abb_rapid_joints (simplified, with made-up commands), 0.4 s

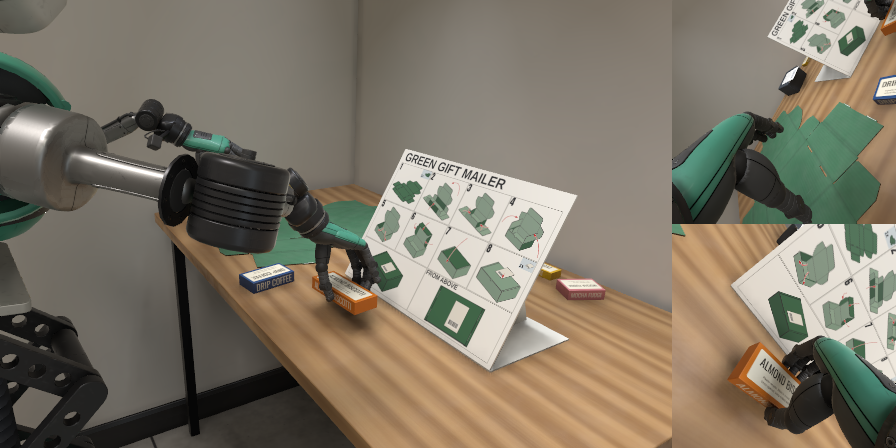R joints 83 50 -94 104 37 -71 61, 557 -214 835, -1 -26 -97, 100 1 -1, 47, tips 15 13 125, 21 74 125, 4 75 125, -13 75 122, -28 90 109. L joints 25 50 -16 123 44 -62 1, 533 210 951, 37 5 -93, -79 55 -28, 96, tips 15 12 123, 21 -106 124, 4 -106 125, -13 -107 122, -28 -104 102. Torso joints 241. Base. Camera 10 -922 1265, 56 76 -32, 81 -59 1
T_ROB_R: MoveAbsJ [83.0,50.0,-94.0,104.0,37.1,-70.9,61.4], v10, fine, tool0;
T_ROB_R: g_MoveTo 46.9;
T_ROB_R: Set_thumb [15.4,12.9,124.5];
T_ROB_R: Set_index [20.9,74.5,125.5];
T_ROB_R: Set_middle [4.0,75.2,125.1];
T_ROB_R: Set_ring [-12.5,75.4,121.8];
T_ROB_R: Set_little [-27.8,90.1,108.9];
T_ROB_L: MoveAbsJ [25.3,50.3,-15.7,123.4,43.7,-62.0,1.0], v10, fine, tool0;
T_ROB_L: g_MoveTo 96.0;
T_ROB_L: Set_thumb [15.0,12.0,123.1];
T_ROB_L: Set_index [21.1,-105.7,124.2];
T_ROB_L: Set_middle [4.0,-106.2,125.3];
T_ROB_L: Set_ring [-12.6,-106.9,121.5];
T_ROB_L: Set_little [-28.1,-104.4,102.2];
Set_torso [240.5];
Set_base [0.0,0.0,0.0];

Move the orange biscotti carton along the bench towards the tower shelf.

T_ROB_R: MoveAbsJ [85.6,68.7,-98.1,106.4,54.1,-41.7,19.9], v200, fine, tool0;
T_ROB_R: g_MoveTo 32.1;
T_ROB_R: Set_thumb [15.5,26.2,123.3];
T_ROB_R: Set_index [20.7,65.9,123.7];
T_ROB_R: Set_middle [4.1,71.4,124.2];
T_ROB_R: Set_ring [-12.5,74.5,120.8];
T_ROB_R: Set_little [-27.7,90.2,109.0];
T_ROB_L: MoveAbsJ [25.3,50.3,-15.7,123.4,43.6,-62.0,1.0], v10, fine, tool0;
Set_base [-0.2,0.1,0.0];
